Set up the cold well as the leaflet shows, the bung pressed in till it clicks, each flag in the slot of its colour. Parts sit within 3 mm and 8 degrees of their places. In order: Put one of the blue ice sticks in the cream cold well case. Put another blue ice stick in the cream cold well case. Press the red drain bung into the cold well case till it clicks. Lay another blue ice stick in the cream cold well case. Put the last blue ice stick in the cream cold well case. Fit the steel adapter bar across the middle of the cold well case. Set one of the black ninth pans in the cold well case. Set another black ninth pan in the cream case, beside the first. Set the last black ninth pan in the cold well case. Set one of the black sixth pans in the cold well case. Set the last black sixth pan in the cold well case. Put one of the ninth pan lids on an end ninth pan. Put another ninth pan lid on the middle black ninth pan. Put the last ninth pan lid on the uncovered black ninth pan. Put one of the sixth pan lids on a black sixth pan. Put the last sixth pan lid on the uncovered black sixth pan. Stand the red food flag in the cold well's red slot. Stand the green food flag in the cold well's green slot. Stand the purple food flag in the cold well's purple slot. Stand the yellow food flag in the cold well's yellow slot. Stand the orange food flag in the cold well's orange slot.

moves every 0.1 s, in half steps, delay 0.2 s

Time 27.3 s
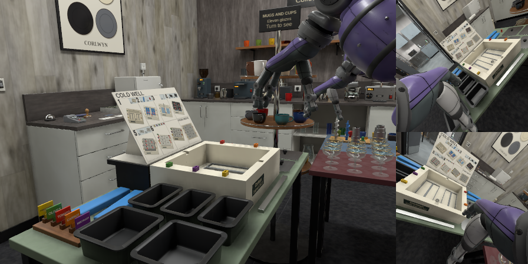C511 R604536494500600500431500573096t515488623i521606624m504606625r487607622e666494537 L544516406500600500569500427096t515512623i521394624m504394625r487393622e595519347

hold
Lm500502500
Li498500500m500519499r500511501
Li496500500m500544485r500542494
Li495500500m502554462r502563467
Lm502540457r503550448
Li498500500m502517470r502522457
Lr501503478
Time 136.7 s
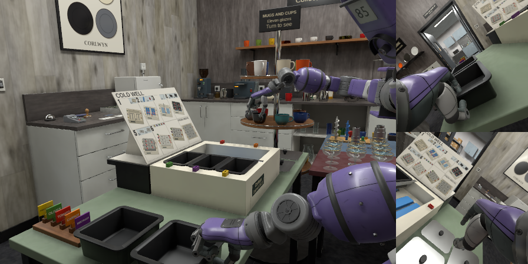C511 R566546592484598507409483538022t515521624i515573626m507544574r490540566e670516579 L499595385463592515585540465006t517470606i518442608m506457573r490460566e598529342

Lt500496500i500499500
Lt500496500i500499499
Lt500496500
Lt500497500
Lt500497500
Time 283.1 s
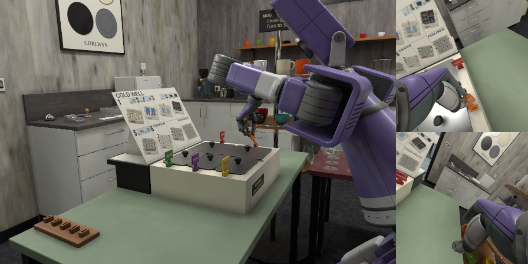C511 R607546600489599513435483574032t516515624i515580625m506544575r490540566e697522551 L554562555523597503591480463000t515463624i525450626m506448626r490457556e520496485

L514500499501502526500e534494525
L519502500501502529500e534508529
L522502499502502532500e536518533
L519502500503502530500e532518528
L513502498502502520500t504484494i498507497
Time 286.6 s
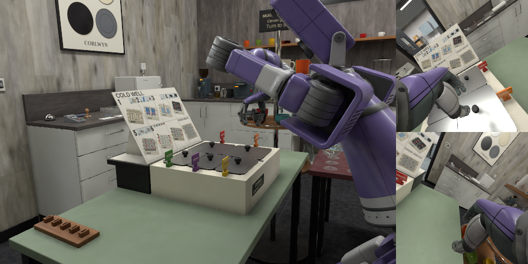C511 R607546600488599513435483574032t516515624i515580625m506544575r490540566e697522551 L547544524492600505592509461034t515477624i524429626m506428625r490460566e516482471

L470478426e469488428
L477482442
L486488461
L493494480
hold
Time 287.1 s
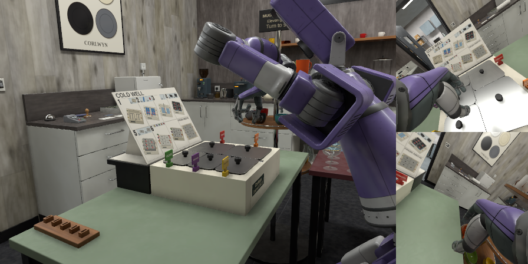C511 R607546600488599513435483574032t516515624i515580625m506544575r490540566e697522551 L541540509492600505592509461034t515477624i524429626m506428625r490460566e508478454

hold
hold
hold
hold
hold
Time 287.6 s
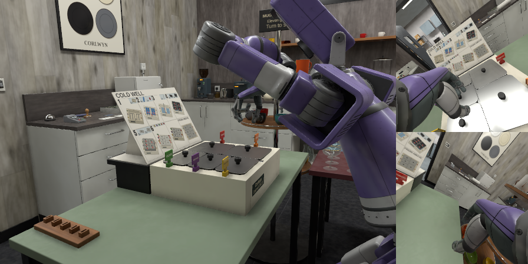C511 R607546600489599513435483574032t516515624i515580625m506544575r490540566e697522551 L541539508492600504592509461034t515477624i524429626m506428625r490460566e508478453

hold
hold
hold
hold
hold
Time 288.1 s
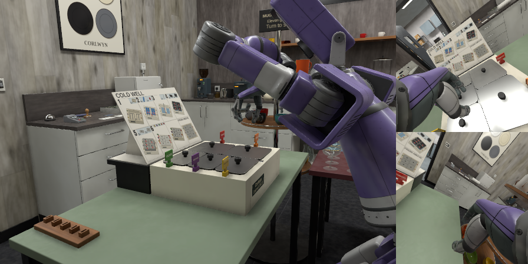C511 R607546600489599513435483574032t516515624i515580625m506544575r490540566e697522551 L541539508492600504592509461034t515477624i524429626m506428625r490460566e508478453

done
